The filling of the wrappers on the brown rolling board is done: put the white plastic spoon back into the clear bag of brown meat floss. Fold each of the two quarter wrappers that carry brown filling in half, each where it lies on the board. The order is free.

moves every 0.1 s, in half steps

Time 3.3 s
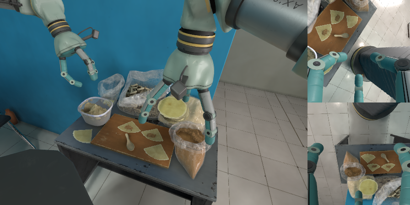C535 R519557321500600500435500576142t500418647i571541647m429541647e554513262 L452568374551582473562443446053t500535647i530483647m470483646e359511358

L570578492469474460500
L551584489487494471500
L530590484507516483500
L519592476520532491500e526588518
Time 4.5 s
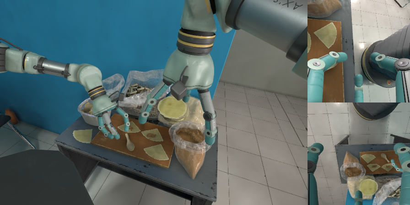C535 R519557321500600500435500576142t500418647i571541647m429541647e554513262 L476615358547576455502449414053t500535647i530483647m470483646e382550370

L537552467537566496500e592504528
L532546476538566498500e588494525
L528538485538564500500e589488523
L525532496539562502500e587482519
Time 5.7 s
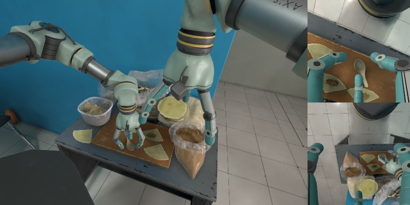C535 R519557321500600500435500576142t500418647i571541647m429541647e553513262 L486630363505599487416498447053t500535647i530483647m470483646e421538378

L503490530522526507500e533476498
L502490524516520505500e529478498
L500490518511514503500
L501494511508510502500
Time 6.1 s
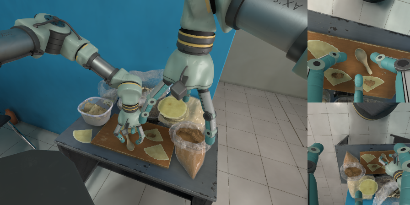C535 R519557321500600500435500576142t500418647i571541647m429541647e553514262 L486629369501600497409500458053t500535647i530483647m470483646e426533378

hold
hold
hold
L497508499
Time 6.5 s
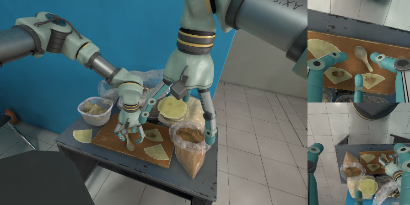C535 R519557321500600500435500576142t500418647i571541647m429541647e553513262 L486629370500600500408500461053t500535647i530483647m470483646e426532377

L495522503
L491538505
L492550506
L494552506
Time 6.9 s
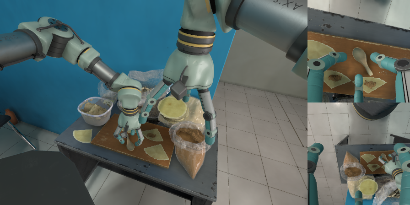C535 R519557321500600500435500576142t500418647i571541647m429541647e553513262 L485635371500600500408500461053t500535647i530483647m470483646e427536377

L496550502
L497540499
L499532498
L499524498
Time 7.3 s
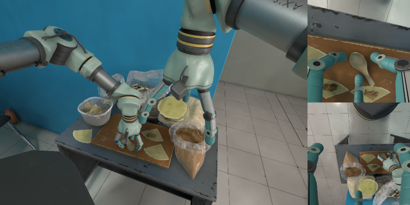C535 R519557321500600500435500576142t500418647i571541647m429541647e553513262 L485644372500600500408500461053t500535647i530483647m470483646e428542376

L499518498
hold
hold
hold
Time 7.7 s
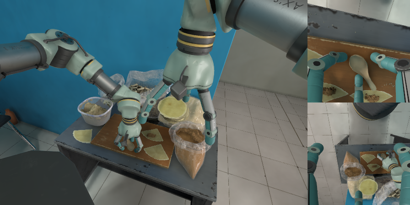C535 R519557321500600500435500576142t500418647i571541647m429541647e553513262 L485646372500600500408500461053t500535647i530483646m470483646e429543376

hold
L499498498t500495500i496502500m504502500
hold
L499496498t500495500
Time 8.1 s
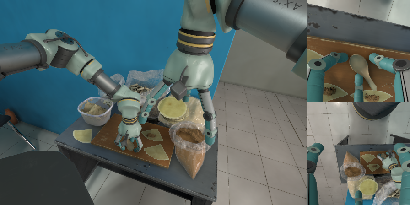C535 R519557321500600500435500576142t500418647i571541647m429541647e553514262 L485646372500600500408500461047t500531647i528484647m473484646e429543376

Lt500495500i496502500m504502500
Lt500495500i496502500
Lt500495500i496502500m503502500
Lt500495500i496502500m503502500
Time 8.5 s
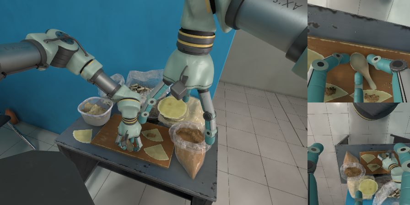C535 R519557321500600500435500576142t500418647i571541647m429541647e553514262 L485646372500600500408500461039t500526647i524486647m476486646e429543376

Lt500499500i499500500m504502500
Lt500497499i497502499m503502499
Lt500494497i492505497m507504497
Lt500490496i488507495m510506495
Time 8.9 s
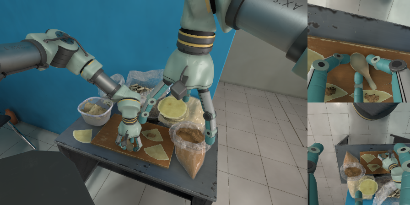C535 R519557321500600500435500576142t500418647i571541647m429541647e553513262 L485646372500600500408500461036t500525647i522486646m478487646e429543376

hold
Li492507496m507506497
Lm505506498
L498484496t500490496i495508497
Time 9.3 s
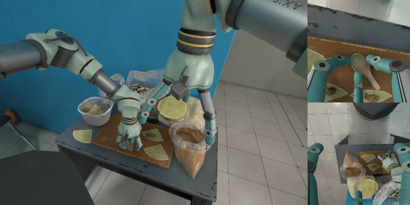C535 R519557321500600500435500576142t500418647i571541647m429541647e553513262 L485646372500600500408500461033t500525647i520487645m480487645e429543376

L500468496500498500500
L503448496500488500500
L504436495500478500500t500496499i494502498m506503498
L509436495500468500500i495501499
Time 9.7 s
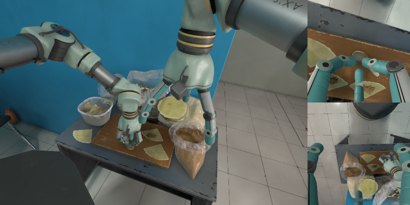C535 R519557321500600500435500576142t500418647i571541647m429541647e553513262 L485637371500600500412500453014t500515643i514494642m486493643e427539377

L512448493500460500500t500503504i502497504m498498504
L511466494500464500500t500503504i503497504m497498504
Lt500501503i502498504m498499504
Lt500497501i498501501m502501501
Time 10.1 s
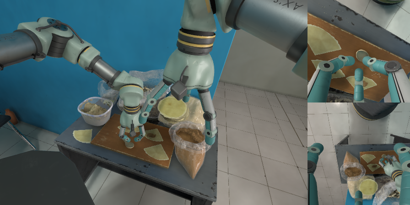C535 R519557321500600500435500576142t500418647i571541647m429541647e553513262 L487632371500600500422500438019t500517647i515491647m484491647e427536377

Lt500495500i497502500m504502500
Lt500495500i496503500m505502500
Lt500495500i496502500m505502500
Lt500495500i496502500m505502500
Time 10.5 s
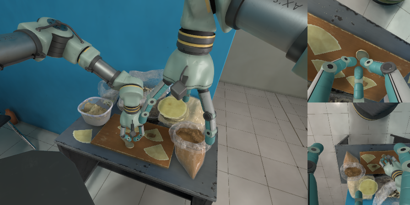C535 R519557321500600500435500576142t500418647i571541647m429541647e553513262 L487632371500600500422500438008t500511647i511494647m489494647e427536377

Lt500495500i495502500m505503500
Lt500499500i500499500m500501500
L496500502t500512500i509495500m490495500
L490504507t500520500i516491500m484491500
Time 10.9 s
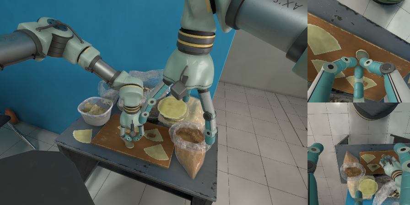C535 R519557321500600500435500576142t500418647i571541647m429541647e553513262 L487632371500600500422500438013t500514647i513492646m488493647e427536377

L483508516500498500500
L479510520
L478512523500498500500
L477514524
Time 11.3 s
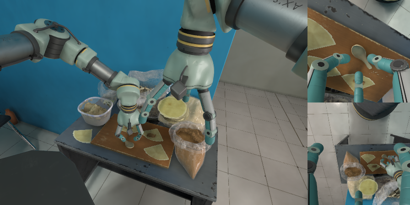C535 R519557321500600500435500576142t500418647i571541647m429541647e553513262 L483635376500600500423500437039t500528647i524486647m476486647e424537378

L477514524501498502500
L478514523
L482516521502498499500
L483520518502498499500
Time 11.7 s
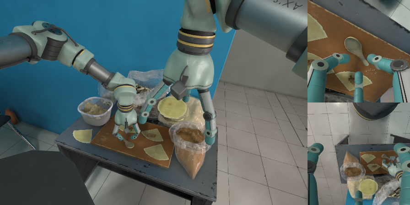C535 R519557321500600500435500576142t500418647i571541647m429541647e553513262 L480638380500600500423500436040t500528647i524486647m476486647e421539378

L488522511
L493524504
L497524499
L499522498500500500500
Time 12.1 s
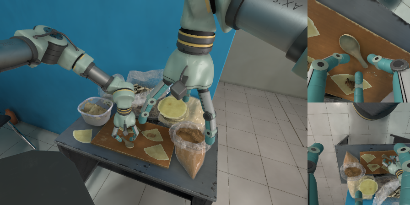C535 R519557321500600500435500576142t500418647i571541647m429541647e553514262 L478643381500600500424500436040t500528647i524486647m476486647e421541377

L501520497
L501516497
hold
L499502498
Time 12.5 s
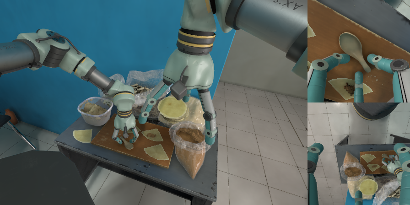C535 R519557321500600500435500576142t500418647i571541647m429541647e553514262 L478646382500600500424500435040t500528647i524486647m476486647e422544377

hold
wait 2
Lt500494500i495503500m505503500
hold
Lt500494500
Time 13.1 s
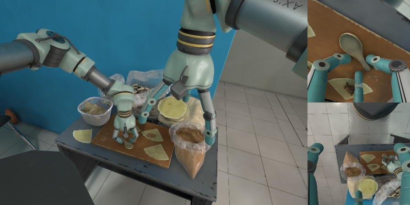C535 R519557321500600500435500576142t500418647i571541647m429541647e553514262 L478646382500600500424500436033t500524647i521487647m478488647e422544377

Lt500494500i495503500m505503500
Lt500494500i495503500m505503500
Lt500494500i495503500m505503500
Lt500494500i495503500m505503500
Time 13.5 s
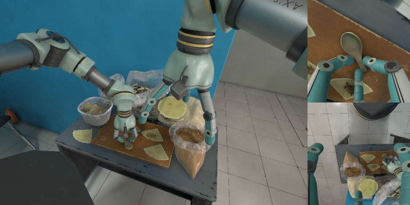C535 R519557321500600500435500576142t500418647i571541647m429541647e553514262 L478646382500600500424500436022t500518647i517490647m483490647e422544377

Lt500499500i495503500m505503500
Li495503499m506503499
Li494504499m506504499
Li495504499m506504499
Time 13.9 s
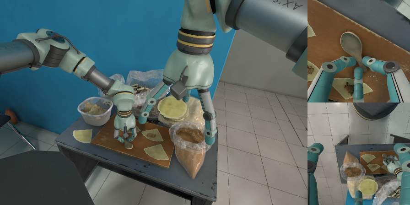C535 R519557321500600500435500576142t500418647i571541647m429541647e553514262 L478646382500600500424500436014t500517647i511493647m488492647e422544377

Li495503500m506504499
Li495503500m506504499
Li495503500m506504499
Li499501499m506504499
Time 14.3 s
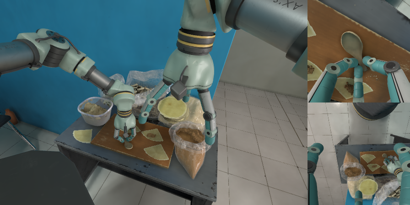C535 R519557321500600500435500576142t500418647i571541647m429541647e553514262 L478646382500600500424501436010t500518648i507495648m490494648e422544377

Lt500495498i496503497m505503497
Lt500491496i492506494m508506494
Li492506495
hold
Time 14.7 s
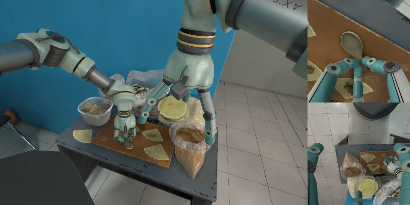C535 R519557321500600500435500576142t500418647i571541647m429541647e553514262 L478646382500600500424500436006t500517647i506496646m493494646e422544377

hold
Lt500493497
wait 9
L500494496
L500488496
